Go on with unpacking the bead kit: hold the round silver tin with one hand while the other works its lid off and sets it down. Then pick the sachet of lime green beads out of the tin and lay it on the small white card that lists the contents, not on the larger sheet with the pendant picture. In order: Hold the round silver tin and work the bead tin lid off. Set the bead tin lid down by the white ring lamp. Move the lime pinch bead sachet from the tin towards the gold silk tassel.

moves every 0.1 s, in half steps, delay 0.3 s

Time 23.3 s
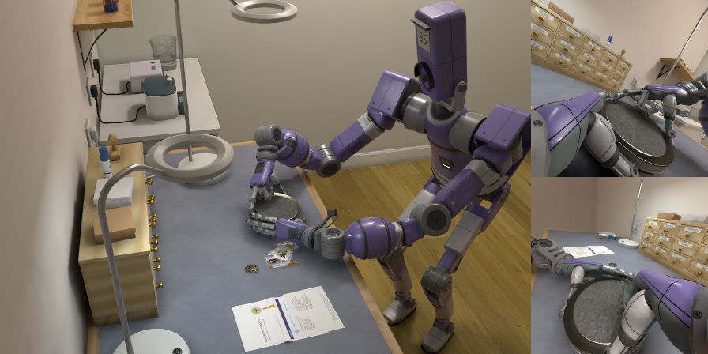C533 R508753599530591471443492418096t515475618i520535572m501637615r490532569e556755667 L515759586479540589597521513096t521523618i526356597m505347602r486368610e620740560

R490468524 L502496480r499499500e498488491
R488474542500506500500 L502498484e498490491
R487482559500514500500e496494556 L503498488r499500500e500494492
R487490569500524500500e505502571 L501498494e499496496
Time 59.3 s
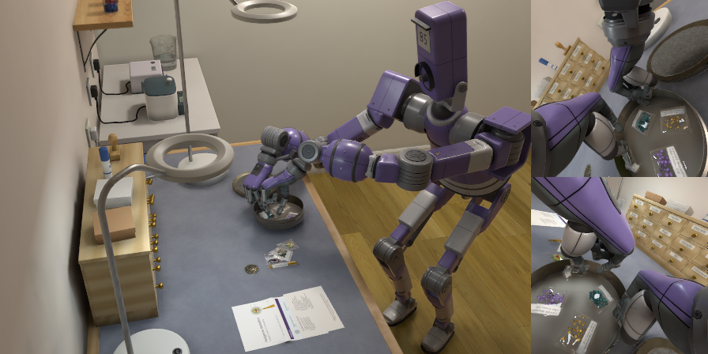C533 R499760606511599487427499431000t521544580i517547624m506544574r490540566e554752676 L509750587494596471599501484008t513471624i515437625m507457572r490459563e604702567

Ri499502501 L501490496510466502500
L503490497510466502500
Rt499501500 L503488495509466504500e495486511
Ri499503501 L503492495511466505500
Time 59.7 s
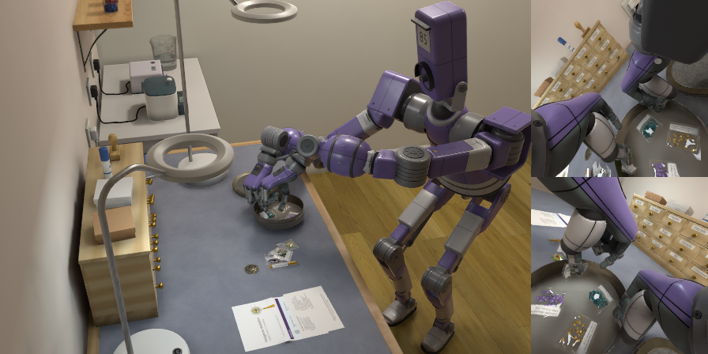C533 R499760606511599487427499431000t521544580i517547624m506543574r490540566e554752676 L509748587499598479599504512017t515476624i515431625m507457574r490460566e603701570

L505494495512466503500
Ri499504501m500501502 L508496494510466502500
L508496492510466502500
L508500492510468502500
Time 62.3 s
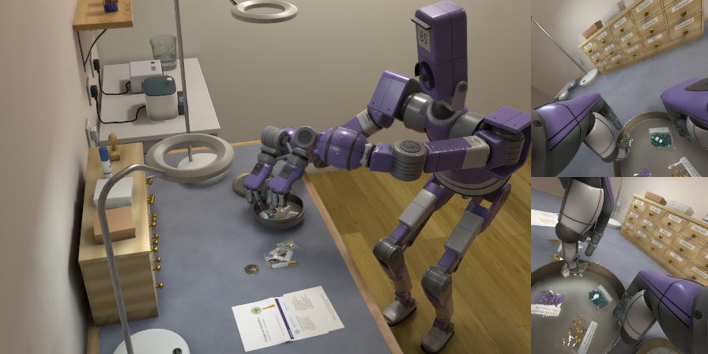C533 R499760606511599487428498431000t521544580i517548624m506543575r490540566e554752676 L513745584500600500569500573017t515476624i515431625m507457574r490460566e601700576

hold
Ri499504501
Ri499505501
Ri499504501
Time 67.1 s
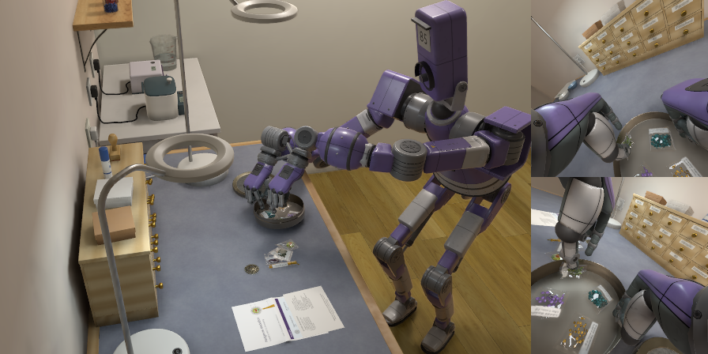C533 R500760606511599487427499431000t521544580i517546624m506543574r490540566e554752676 L513745584500600500569500573017t515476624i515431625m507457574r490460566e601700576

Ri499506502
hold
hold
Rt500499501
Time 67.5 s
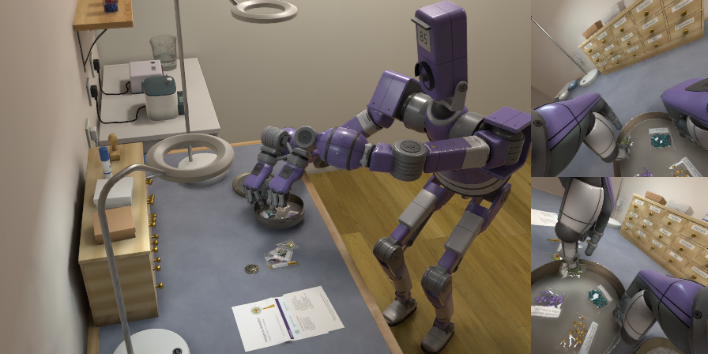C533 R499760606511599487427499431000t521544580i517547624m506543574r490540566e554752676 L513745584500600500569500573017t515476624i515431625m507457574r490460566e601700576

hold
Rm500501502
hold
hold
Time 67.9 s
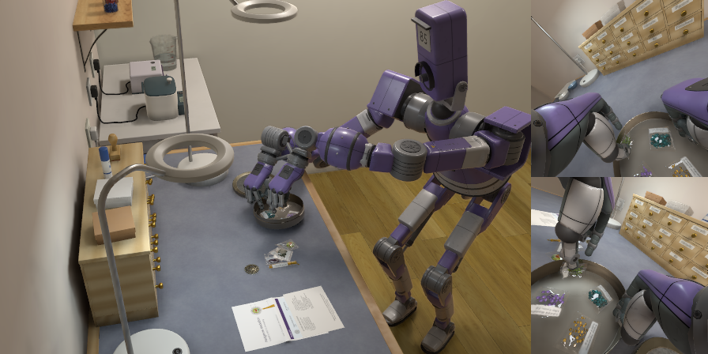C533 R500760606511599487427499431000t521544580i517548624m506543575r490540566e554752676 L513745584500600500569500573017t515476624i515431625m507457574r490460566e601700576

hold
hold
hold
hold
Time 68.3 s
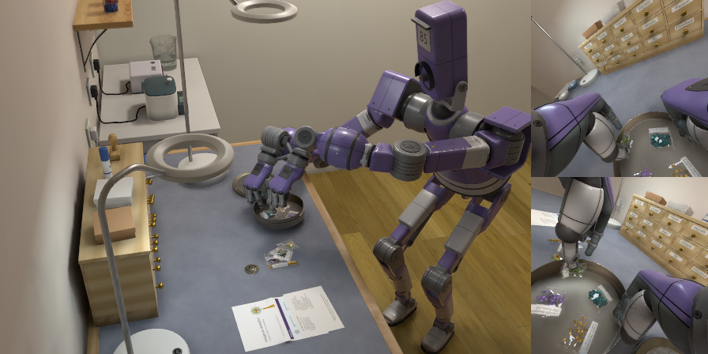C533 R500760606511599487427499431000t521544580i517548625m506544575r490540566e554752676 L513745584500600500569500573017t515476624i515431625m507457574r490460566e601700576

Rm499500501
L499508504503500503500t500495500i500504500
L497520512510500508500i500509500
Rm500500501 L497530514513500513500t500495500i500504500e509518469
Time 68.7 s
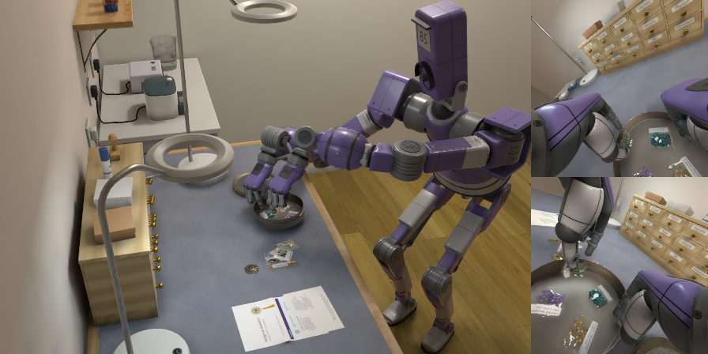C533 R500760606511599487427499431000t521544580i517548625m506544575r490540566e554752676 L513745584500600500569500573017t515476624i515431625m507457574r490460566e601700576

L496534516515500516500t500496500i500504500e512522466
L497536512513500515500t500496500i500502500e513526468
L498534508511500513500t500499500
Rm501500501 L499534504508500508500t500494498i501507498m500500499r500500499
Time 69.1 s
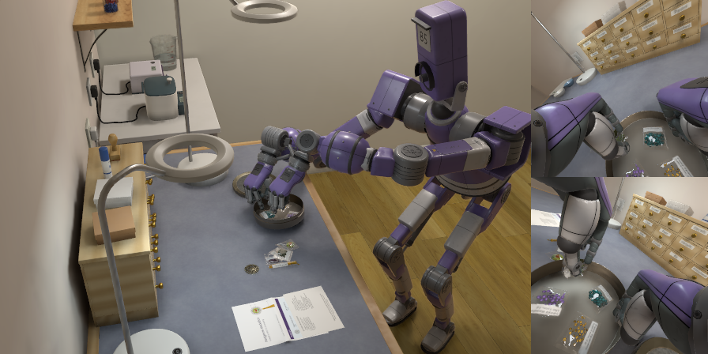C533 R500760606511599487427499431000t521544580i517548625m505544575r490540566e554752676 L513748587494600506569500573009t515471624i515437625m507457574r490460566e602702572

Rt499500500 L500534502t500499500i500501500m499500500r500499500
L500532500502500500500t501494498i501505498m500500499r500500499
L498526500t501490497i502509497m500500497r500500497
Rm500500501 L498522500t501488496i502511496r500500497
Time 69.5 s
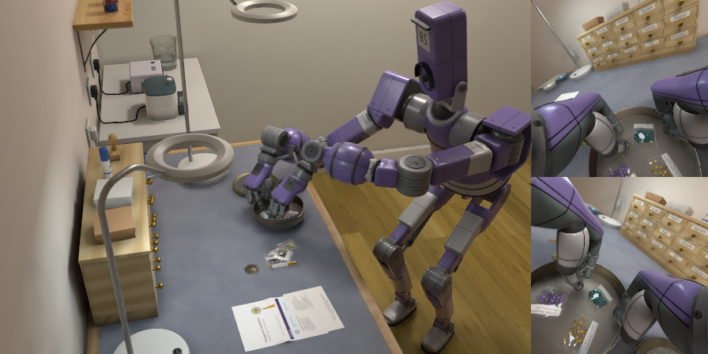C533 R500760606511599487427499431000t521544580i517548625m506544575r490540566e554752676 L512755589485598514568500573003t515467624i516441625m507457574r490460566e605707567

L498518502m500500497r500500497
L498516502t500495499i500504499m500500497r500500497
Ri500502501 Lt499508503i498492503m500500503r500499504
Lm500499506r500499506
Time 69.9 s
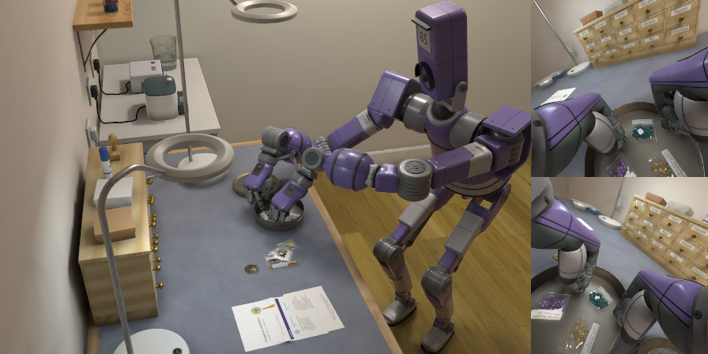C533 R500760606510599486428498431000t521544580i517549625m507544574r490540566e554752676 L512760589485598515568500573000t516459622i517448623m506457571r490460563e605710567

Rt501500500 Lm500499507r500499506
Ri499501500m499499502 Lr500500505
Rm499499503 Lr500499505
Ri499503501
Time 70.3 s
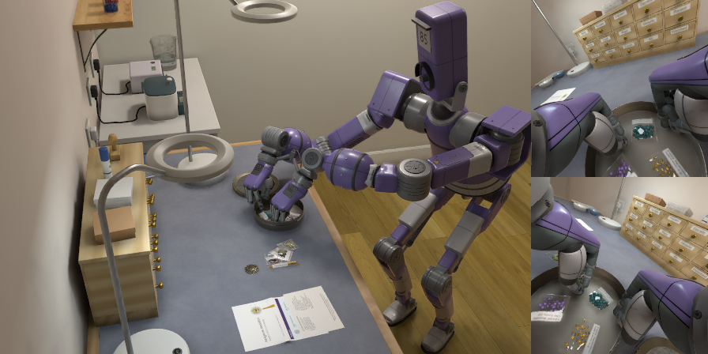C533 R500760606510598486428497431000t521544580i517550625m507544573r490540566e555752677 L512760589485598514569500573000t515464624i516442625m506457572r490460563e605710567

hold
Lm500500499
Ri500500499 Lm500500498
Ri500499499 Lr499498501
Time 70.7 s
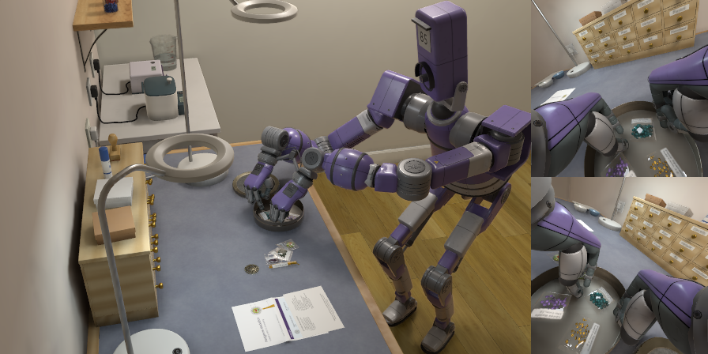C533 R500760606510598485428497430000t521544580i517549625m506543574r490540566e555753677 L512760589485598514569500573003t515467625i516440625m506456576r490461567e605710567

Ri499501500m501500503
Ri499507502
Ri500501500
Ri499505501
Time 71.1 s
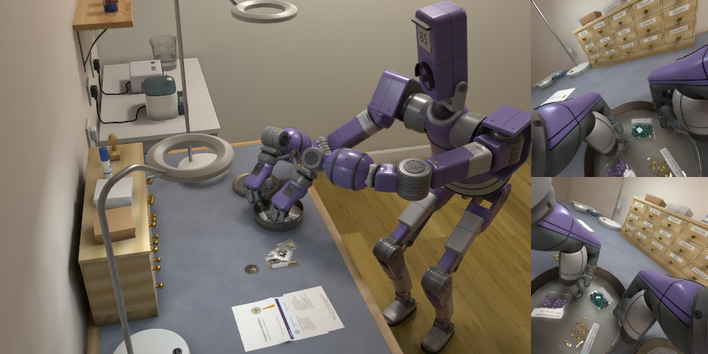C533 R500760606510598485428497430000t521544580i517547624m506543574r490540566e555753677 L512760589485598514569500573004t515467625i516440625m506456575r490460567e605710567

Ri500499500 Lr501500500
Rt499500500i499503501
Ri500496499m499500503
Ri500499500 Lr501500500
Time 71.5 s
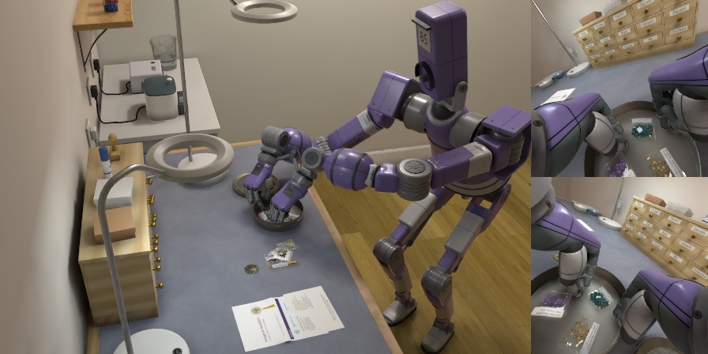C533 R500760606510598485428497431000t521544580i517547623m507543574r490540566e555753677 L512760589485598514569500573004t515467625i516440625m506456575r489459567e605710567

Ri501495498
Rm500501504 Lr501500499
Ri501496498
Ri499502501
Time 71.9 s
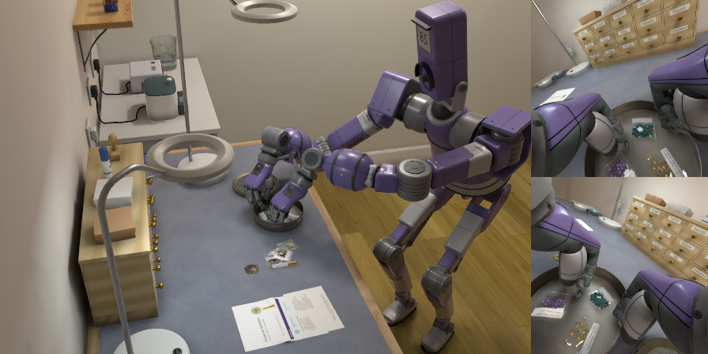C533 R500760606510598485428497431000t521544580i518546624m506543573r490540566e555753677 L512760589485598515569500572004t515467625i516440625m506456575r490459567e605711567

Ri499504502
Ri499504502
Ri499503501 Lr499500500
hold
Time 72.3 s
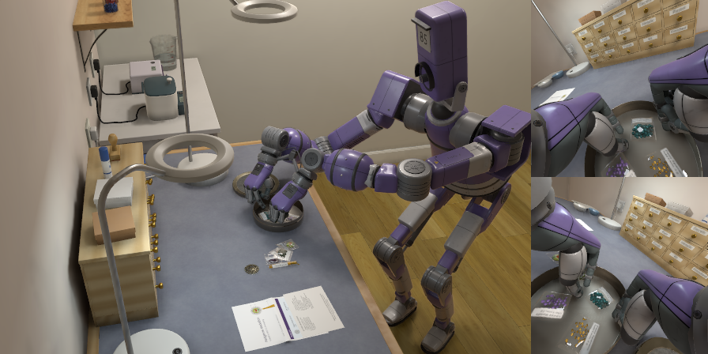C533 R500760606510598486428497431000t521544580i518544623m506543574r490540566e555752677 L512760589485598515569500572004t515467625i516440625m506456575r491460566e605711567

Ri500502501
Ri499503501
Ri500502501
Ri500499500 Lr501500500
Rm500502504
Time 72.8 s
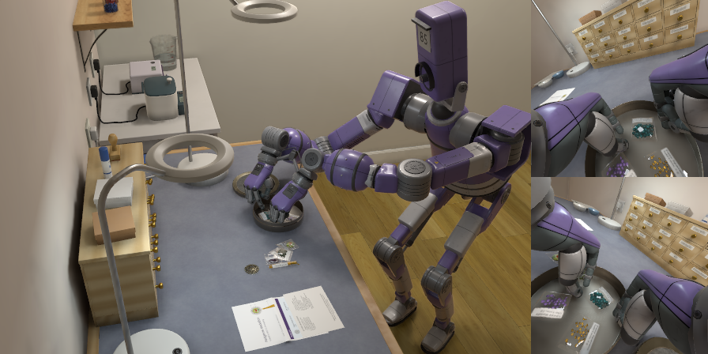C533 R500760606510598486428497431000t521544580i517547624m506543574r490540566e555752677 L512760589485598515569500573004t515467625i516440625m506456575r490460566e605711567

hold
hold
hold
Rt499499501
